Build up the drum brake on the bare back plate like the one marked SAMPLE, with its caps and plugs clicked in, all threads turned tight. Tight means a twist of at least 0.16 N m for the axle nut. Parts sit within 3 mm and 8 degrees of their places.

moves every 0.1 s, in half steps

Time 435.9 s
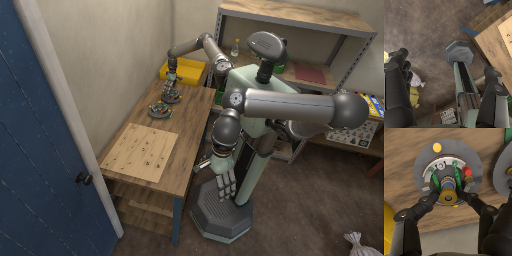C544 R481759629500600502464502407032t500474645i523603629m500524647r477599632e536645597 L534662351500600499448501585126t500576645i523426647m500426647r477426647e610587357

R504496500500384500500
R502496500500384500500
R502498500500386500500
R502498500498384500500
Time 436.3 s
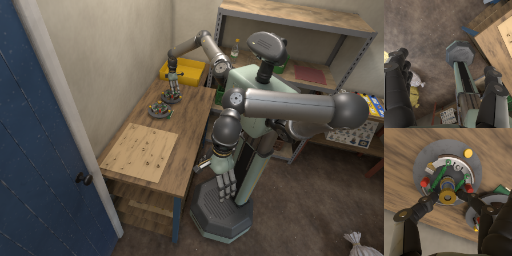C544 R481759629501600501549501413032t500474645i523602629m500524647r477599632e533641595 L534662351500600499448501585126t500576645i523426647m500426647r477426647e610587357

R504498500498382500500e485490493
R504498500500384502500
R502498500500384502500
R504496502500384500500
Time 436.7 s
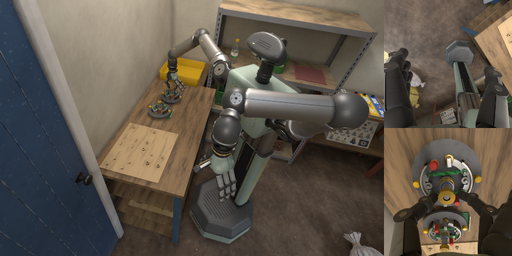C544 R481759630501600501599499484033t500474645i523602629m500524647r477599632e529638593 L534662351500600499448501585126t500576645i523426647m500426647r477426647e610588358

R502498498498384500500
R502498498498384500500
R502498498500384502500
R502498500500386502500m500499500r500503497e485490491
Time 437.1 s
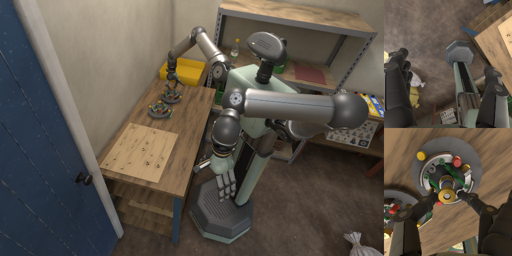C544 R481759629502600502575497566033t500474645i523602629m500524647r477599632e524634590 L534662351500600499448501585126t500576645i523426647m500426647r477426647e610588358

R504496500500386500500t500501500m500498500
R504496500498388500500t500505499i500498502m500492498r500502498
R504498500498424500500t500502500i500501500m500498500r500504496
R502498498500472502500t500504500m500496500r500504496
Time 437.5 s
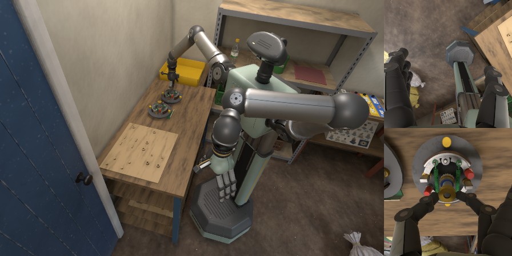C544 R481759629503600502518498598027t500476644i523602629m500521646r477598633e520632588 L534662351500600499448501585126t500576645i523426647m500426647r477426647e610587357

R502498498500494502500t500504501m500502501
hold
Rt500501500m500497499
Rt500505498i500499501m500488497r500502498
Rt500507497i500495505m500485495r500498501
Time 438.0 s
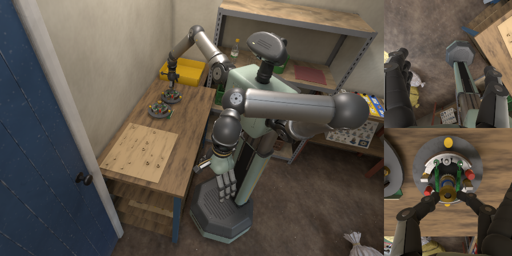C544 R481759629502600502517498599024t500478645i523601630m500520646r477597634e520632587 L534662351500600499448500585126t500576645i523426647m500426647r477426647e610587357

R502498500500504500500t500505498i500492507m500490497r500496503
R502498500500540500500t500507498m500490497r500495504
R502496500500586500500i500494505r500497502
R502498500502612500500t500508498i500493505m500489497r500498501
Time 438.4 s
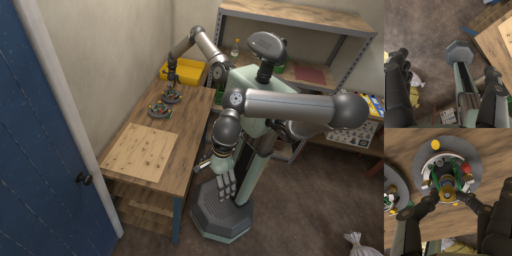C544 R481759629502600501557498582024t500478645i523594637m500519646r477590639e522633589 L534662351500600500448500585126t500576645i523426647m500426647r477426647e610587357

R502498500502618500500t500510497i500495503m500487496e525518516
R502498502502616500500t500511496m500484494r500497502
R502498504502616500500t500512496m500482494r500495503
R504498504500616500500t500514495m500481492
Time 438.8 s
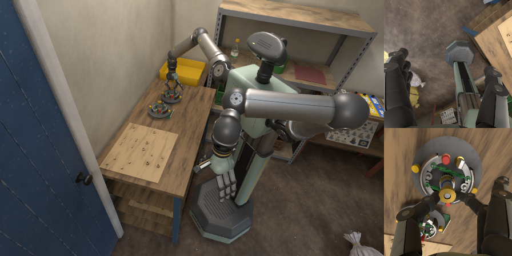C544 R481759629501600501600499508023t500478645i523585643m500519646r477587641e527636592 L534662351500600500448500585126t500576645i523426647m500426647r477426647e610587357

R504498504500616500500i500504498m500480492r500497501
R504498504502618498500r500498501
R506498504502616498500r500497501
R506498504502616500500r500496502e521518511
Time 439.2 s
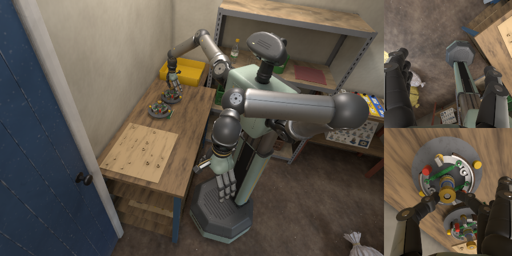C544 R481760629501600500577500436023t500478645i523588641m500519646r477584643e530639594 L534662351500600500448501585126t500576645i523426647m500426647r477426647e610587357

R508498503502618500500
R508498503500618498500i500499500r500496502
R508498501500616498500e519524509
R508498501502616498500i500498501
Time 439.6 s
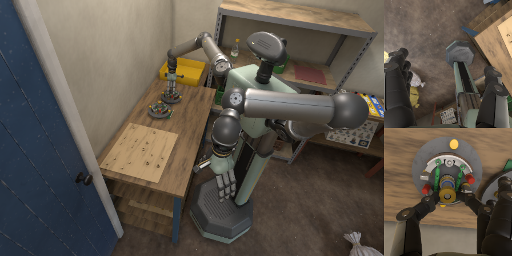C544 R481760629500600501488501401023t500478645i523587641m500519646r477579645e535644596 L534662351500600500448501585126t500576645i523426647m500426647r477426647e610587357

R510498499500616498500i500496502
R510498499500618500500i500495503r500499500
R508498497502616500500
R508496497500616498500i500496502e510526505
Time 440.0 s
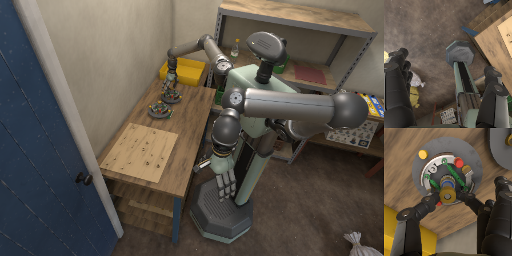C544 R481760629500600503415501447022t500479645i523583643m500519646r477578645e538648597 L534662351500600499448501585126t500576645i523426647m500426647r477426647e610588357

R506496498498616498500e506532504
R506498498500618498500
R504498496500618500500
R504496496500616500500i500498500
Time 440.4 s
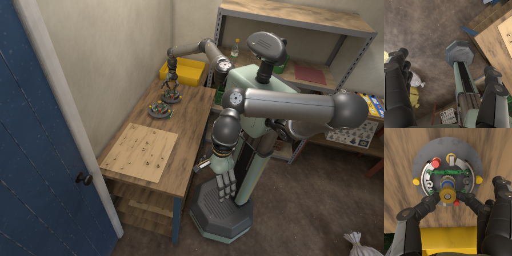C544 R481760630501600503405500532022t500479645i523580644m500519646r477578645e540654598 L534662351500600499448501585126t500576645i523426647m500426647r477426647e610588357

R502496496500614500500
R502498496500578500500
R502496496500530500500
hold
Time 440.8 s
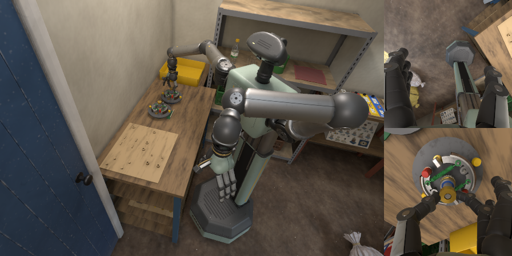C544 R482760630501600503430499571022t500479645i523578644m500519646r477578645e541657598 L534662351500600499448501585126t500576645i523426647m500426647r477426647e610588357

hold
R502496498500500500500
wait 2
R502498498
Rt500509497i500499501m500485495
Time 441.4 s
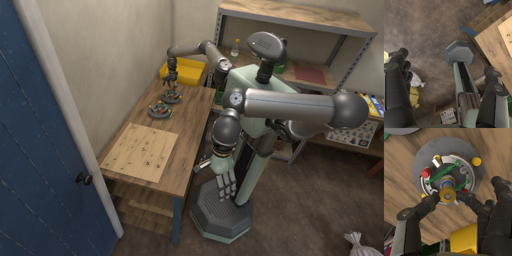C544 R482760630502600503430499571023t500479645i523578645m500519646r477578645e541657598 L534662351500600499448501585126t500576645i523426647m500426647r477426647e610588357

Rt500503499i500499500m500496499
R500496496t500499500i500500499m500501500
R500496496500498500500i500501500
Rt500499500i500501500
Rt500499500m500500499
Rt500497500i500501499m500503500r500502499
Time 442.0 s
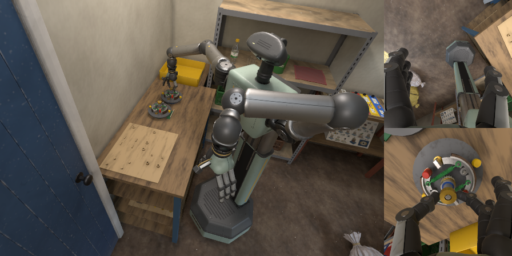C544 R481760629502600503430499571026t500477645i523579644m500521647r477578645e540657598 L534662351500600499448500585126t500576645i523426647m500426647r477426647e610588357

Rt500497500i500501499
hold
Rt500499500i500509495r500510495
R504498500500488500500i500515492r500514492
R504498500500448500500i500514492r500514492
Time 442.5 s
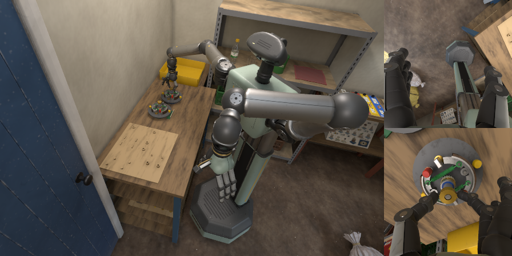C544 R481760629502600503423499564032t500474645i523589639m500524647r477588640e540656598 L534662351500600499448501585126t500576645i523426647m500426647r477426647e610588358

R504498498500410500500i500514491r500513491
R504498498500394500500i500509493r500511492
R504498500500392500500i500508494r500508493
R504498500498390500500r500505496e492484499
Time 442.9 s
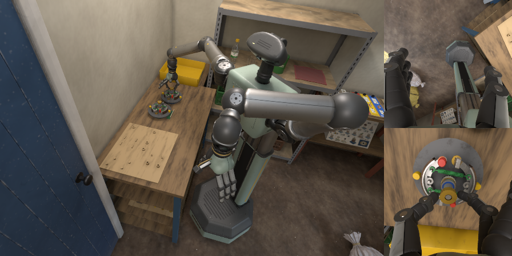C544 R481760629501600503400501490032t500474645i523601630m500524647r477601631e539651598 L534662351500600499448501585126t500576645i523426647m500426647r477426647e610588358

R504498500498390500500
R504498502500392502500
R504498500500392502500
R504496500500392500500
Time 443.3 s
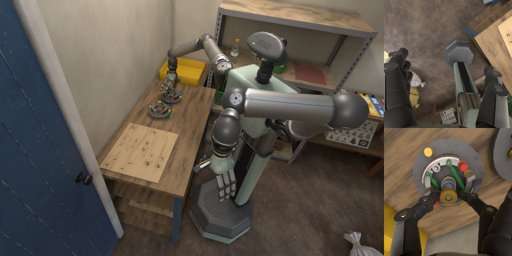C544 R482760629500600502440502420032t500474645i523603629m500524647r477603629e537647597 L534662351500600499448501585126t500576645i523426647m500426647r477426647e610588358

R504498500500390500500
R502498500500390500500
R502498500500392500500e488490495
R504498500500392500500
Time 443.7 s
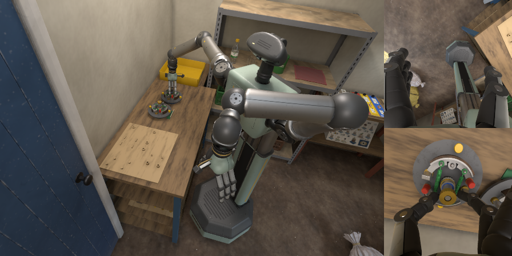C544 R481760629501600501520501402032t500474645i523602629m500524647r477602629e534643595 L534662351500600499448501585126t500576645i523426647m500426647r477426647e610588358

R504496500498392502500
R504496500498392500500
R502498500500392500500
R502498500500390502500
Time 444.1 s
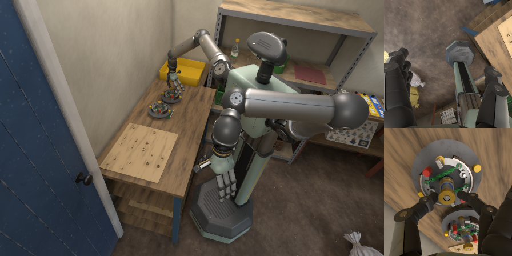C544 R481760629501600501586499448032t500474645i523602629m500524647r477602629e530639593 L534662351500600499448501585126t500576645i523426647m500426647r477426647e610588358

R502498500500392502500
R502498500500392500500
R504498498500390500500m500499500e481492491
R504498498498390500500t500504499m500494498
